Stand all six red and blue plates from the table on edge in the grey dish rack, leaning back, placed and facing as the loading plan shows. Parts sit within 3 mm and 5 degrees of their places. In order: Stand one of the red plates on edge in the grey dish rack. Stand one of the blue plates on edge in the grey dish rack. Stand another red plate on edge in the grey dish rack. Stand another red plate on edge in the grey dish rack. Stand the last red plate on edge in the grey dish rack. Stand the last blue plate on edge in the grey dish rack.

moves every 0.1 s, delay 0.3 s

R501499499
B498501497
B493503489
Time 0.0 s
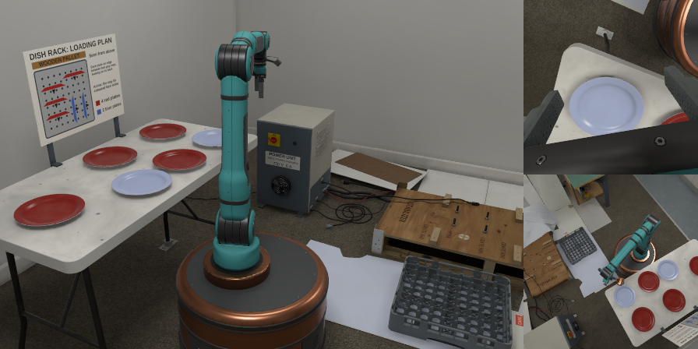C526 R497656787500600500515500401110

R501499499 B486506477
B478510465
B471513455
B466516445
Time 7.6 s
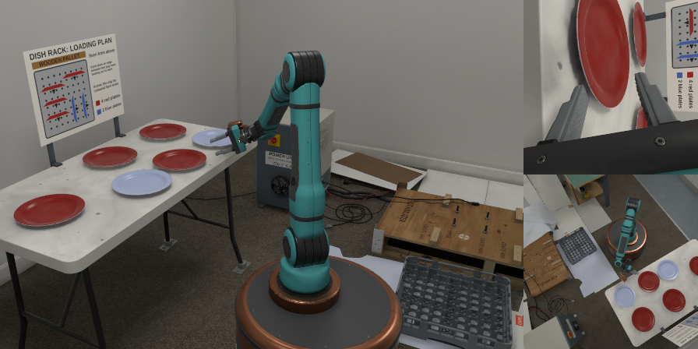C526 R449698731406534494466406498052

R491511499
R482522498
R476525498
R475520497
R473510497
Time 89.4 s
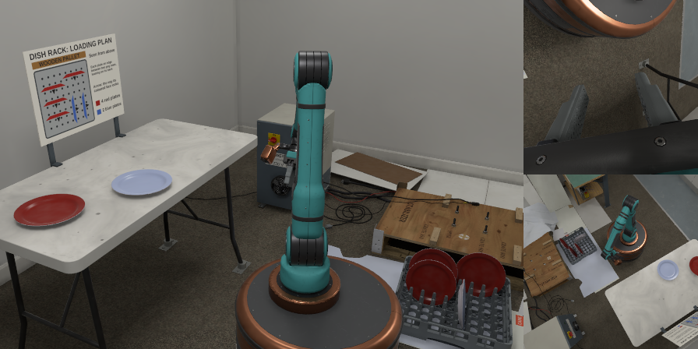C526 R522726702474579445469439427052

R432465481493500504500
R432466480493499504500
R431467479493499504500
R430468479493499504500
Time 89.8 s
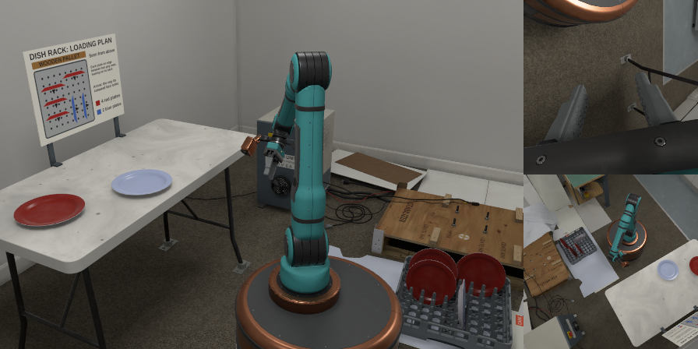C526 R504716698472576441471435430052

R430471479493499504500
R429473479492499504500
R428476479492499504500
R427478479492500503500
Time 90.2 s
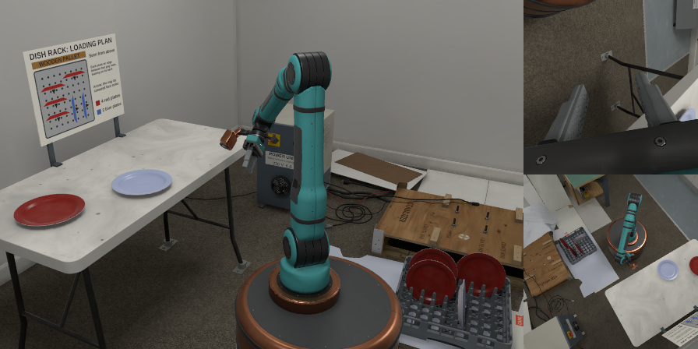C526 R482706692471570435474429434052

R427480479493500503500
R426483479493500503500
R425485479493500503500
R425487480493500503500
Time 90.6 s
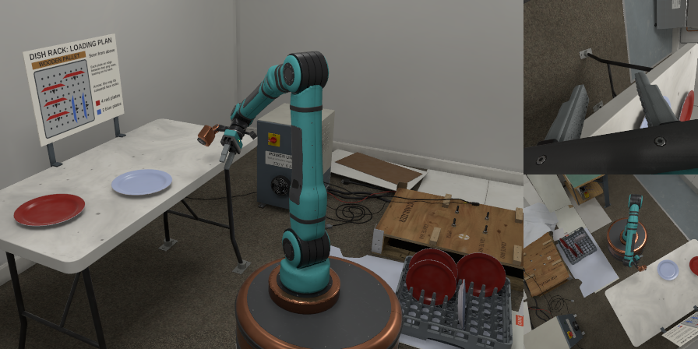C526 R460699686470564429478423440052

R425489480493501503500
R425491481493501503500
R424493480493501502500
R424494481494501502500
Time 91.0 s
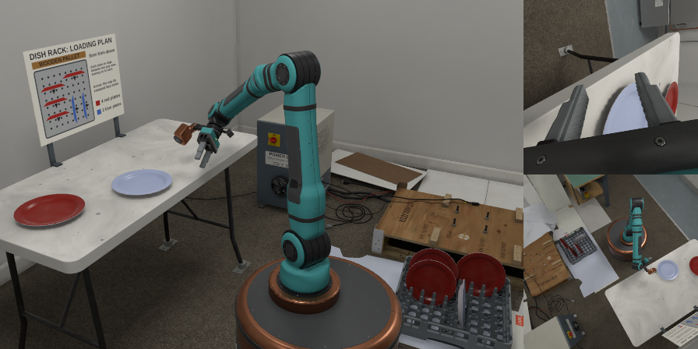C526 R437694679469558425480419445052

R424495481494502502500
R424496482494502502500
R424497482494502502500
R423498482494502503500
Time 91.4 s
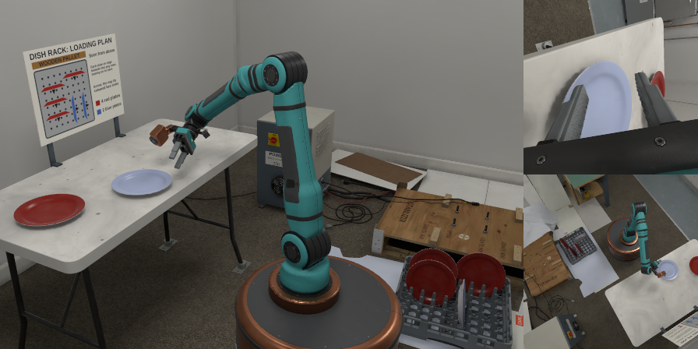C526 R414692674468552421481415451052

R423499482494503503500
R424499482495503503500
R424501481495503502500
R425503480495503502500
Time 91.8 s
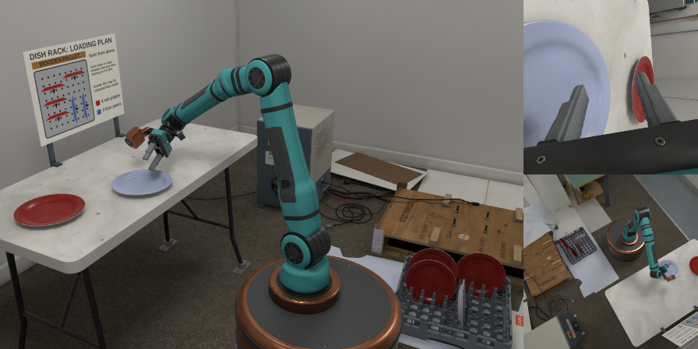C526 R387691667466546418482411457052

R425505478495503502500
R427507477495503503500
R432509476495503503500
R439511477495503502500
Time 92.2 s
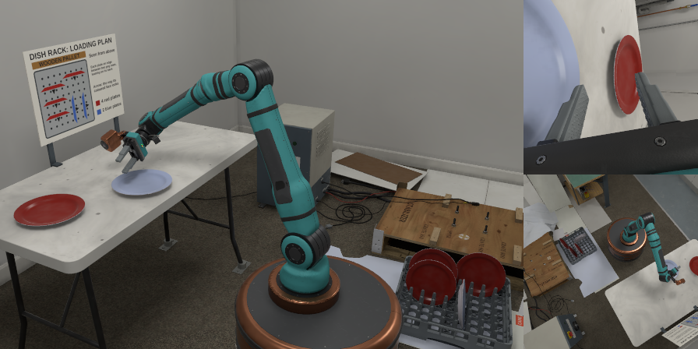C526 R366691662464542417483409461052

R450512478
R462513481497502501500
R475511484
R485509489
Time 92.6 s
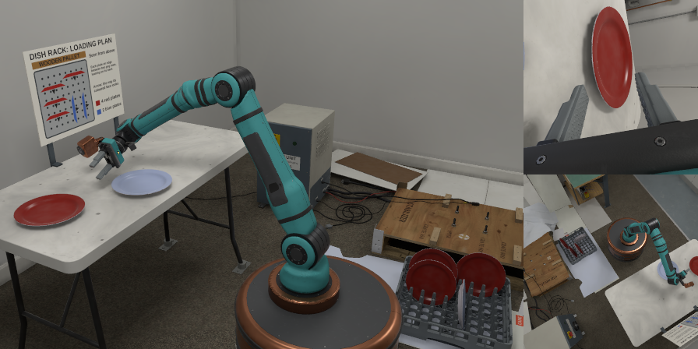C526 R345694655461537416484407467052

R493504493500501501500
hold
hold
hold
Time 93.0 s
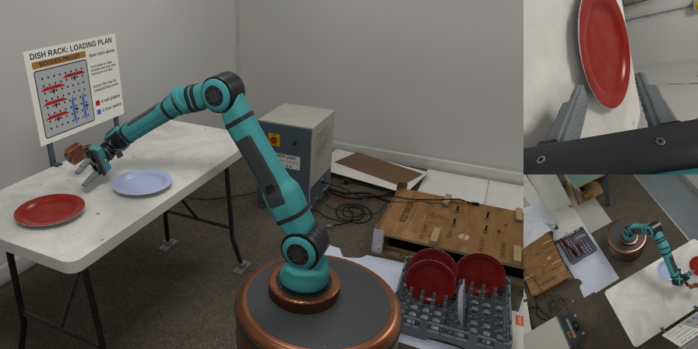C526 R334698650459535415484406469052

hold
hold
R502499501
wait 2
R502499501
hold
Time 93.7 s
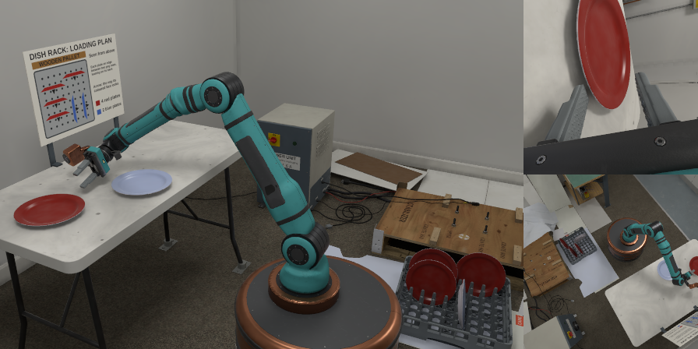C526 R334699649459535416484406469052

hold
R501498500
hold
R499504496
R494515489
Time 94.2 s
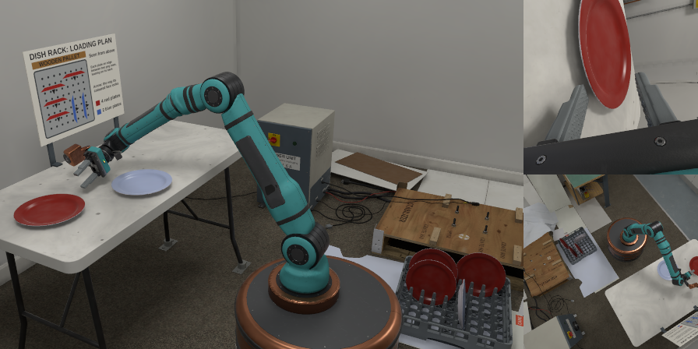C526 R334699649459535416484406469052

R491522483
R489521479
R489514477
R488506474
R490502476
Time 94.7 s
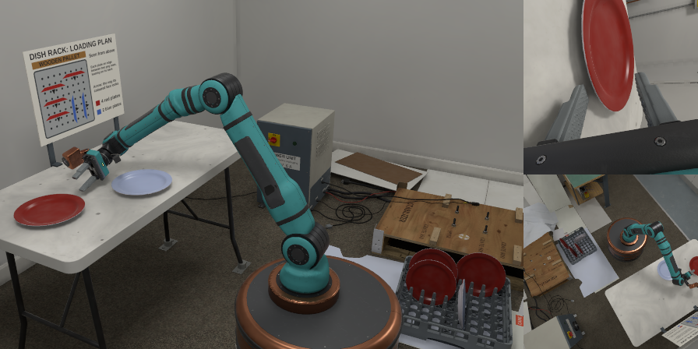C526 R332703647459535416484406469052

R493500482
R496499489
hold
hold
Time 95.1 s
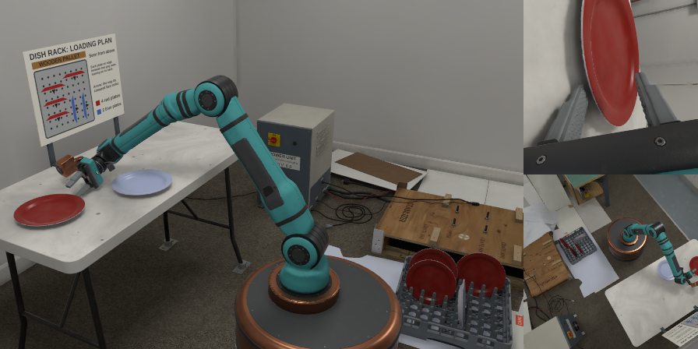C526 R328707638459535416484406469052

hold
R501498500499500501460
R501498500499500501460
R501498500500500500460
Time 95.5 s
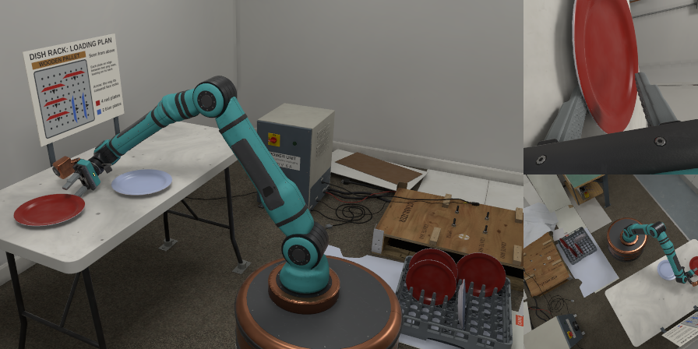C526 R327707637459535416484406469052

R501498500500500500500
hold
hold
hold
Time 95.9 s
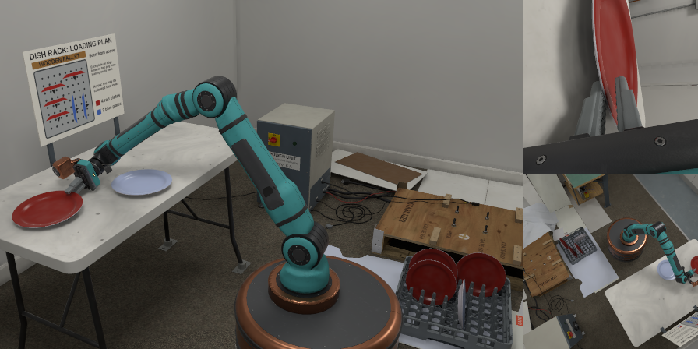C526 R327707637459534416485406469008

hold
R502486502503500499500
R504472505505500497500
R506455510509500496500
R508446513510500495500
R507457511508500497500
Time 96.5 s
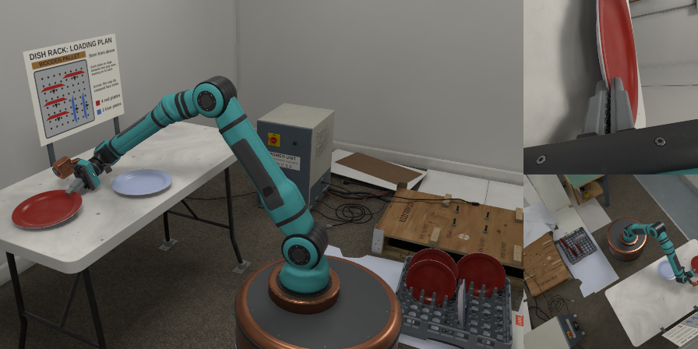C526 R327706637459536416484407468003

R504473507
hold
R501495501500500500500
hold
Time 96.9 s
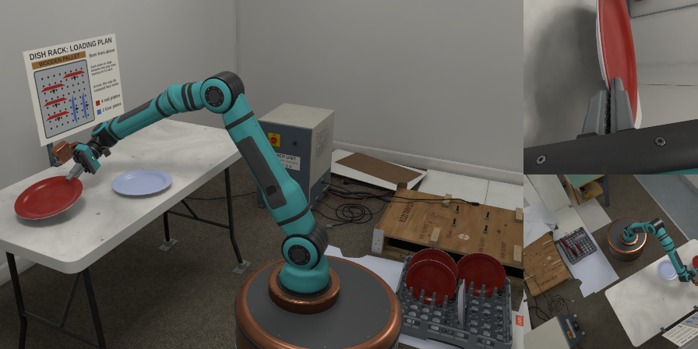C526 R329693640461546420480411459003

hold
R512495503
R525492507499500501500
R541488512499499501500
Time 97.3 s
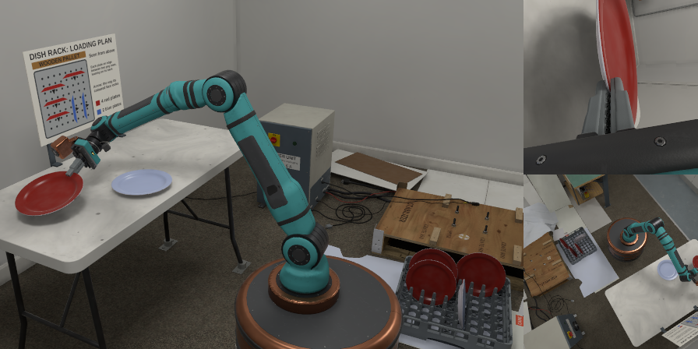C526 R329690641461548421479412457003

R553486515
R562486517499498501500
R569485518
R573485519500497500500
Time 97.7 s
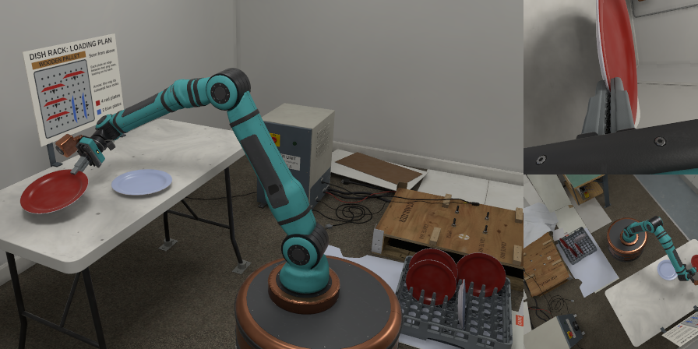C526 R337688643461547421480412458003

R574486520500497500500
R575488520500497499500
R575489520500497499500
R576490520501497499500
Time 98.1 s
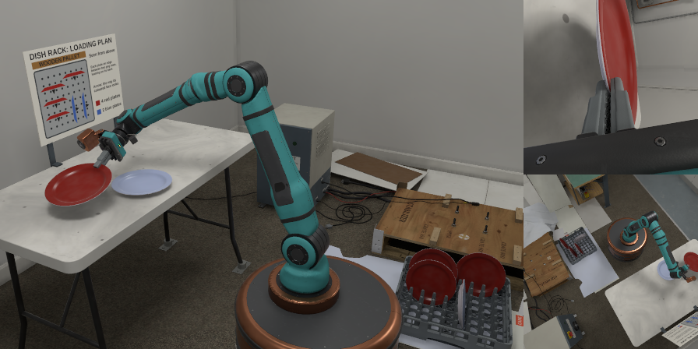C526 R355685648462547420480412457003

R576490520501497499500
R576492520501497499500
R576493520502497499500
R576494520503497499500
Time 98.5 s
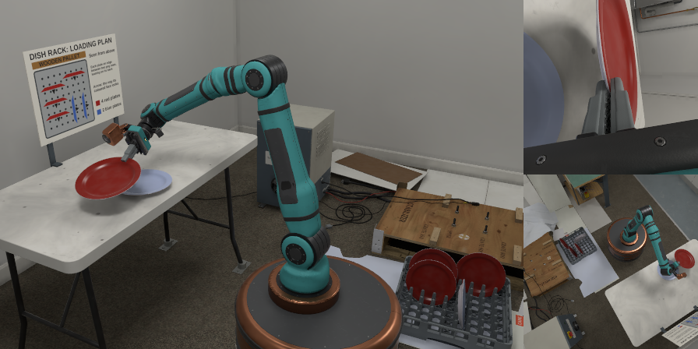C526 R381681655466548419481412456003

R576495520503498498500
R576497520504498498500
R575498521504499498500
R575500522505498498500
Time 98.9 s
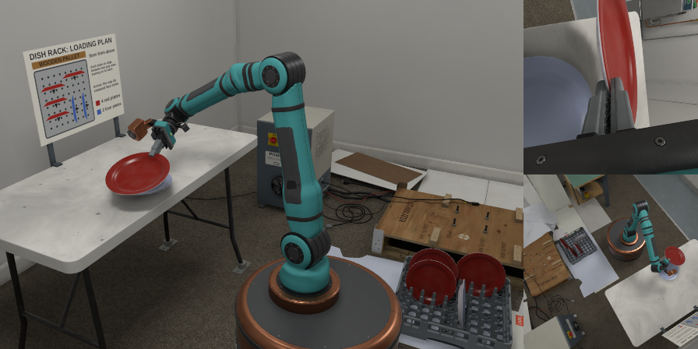C526 R405679662468551420481414453003

R575501522506499498500
R575503523507499498500
R575504523508499497500
R575506524509500497500
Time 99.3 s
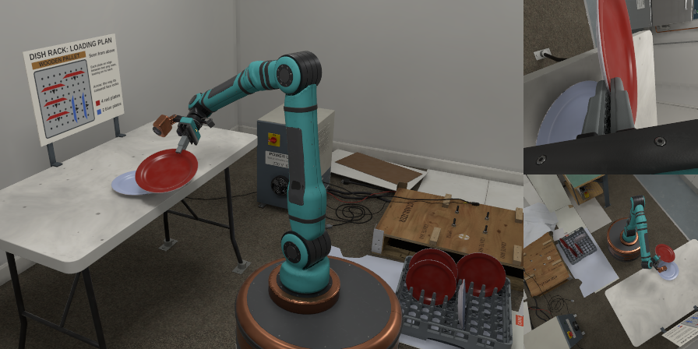C526 R429679668470555422480417448003

R574507524510500497500
R574509525511500497500
R574510525511500496500
R574511526511500496500
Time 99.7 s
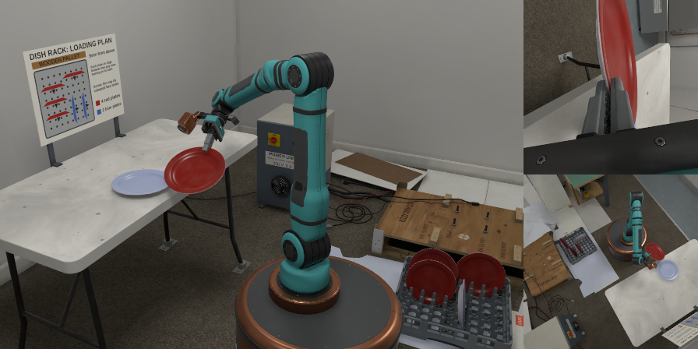C526 R452681676472563428478422441003

R574512526511500495500
R574514525512501495500
R574516525512501495500
R574517524512501494500
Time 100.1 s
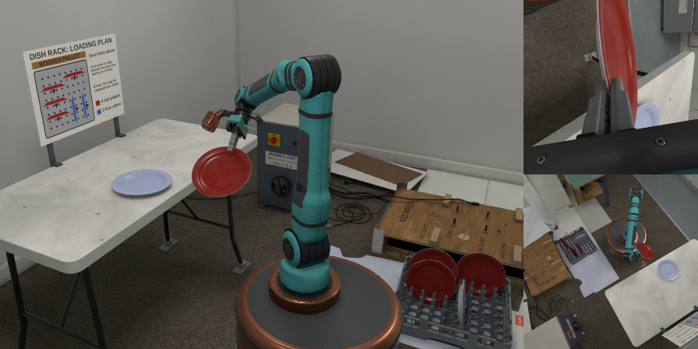C526 R473684683474571435475430433003

R574518524511501494500
R573520523511501494500
R573521523511500494500
R573523522511500494500
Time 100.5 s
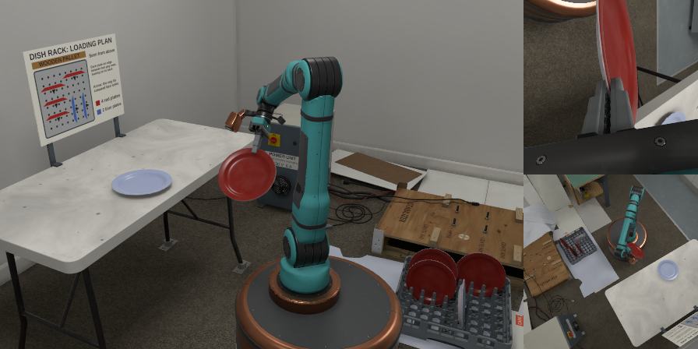C526 R496689691477580445471441425003

R573524521511500494500
R573527519510500495500
R573529517510501495500
R572531516509500495500
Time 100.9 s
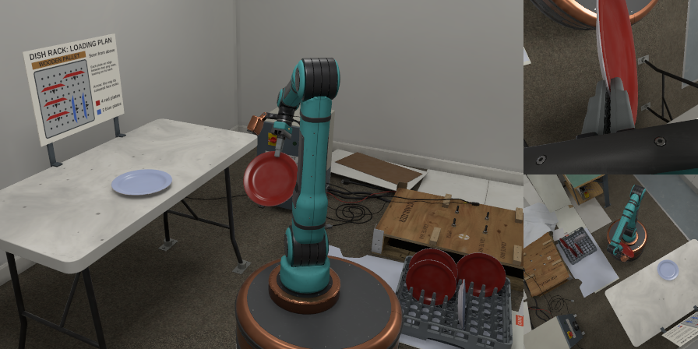C526 R518696699481588456467452419003

R571532515509500495500
R570533513509500495500
R570534511508500495500
R570535509508500496500
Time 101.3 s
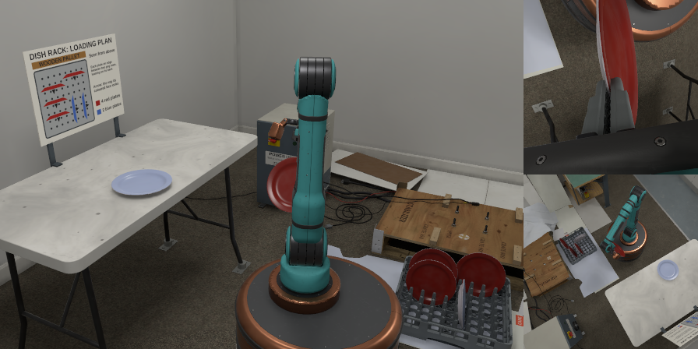C526 R541705704485593466464463414003

R569536509508500496500
R569537507508499496500
R569538506508499496500
R569538504508499496500
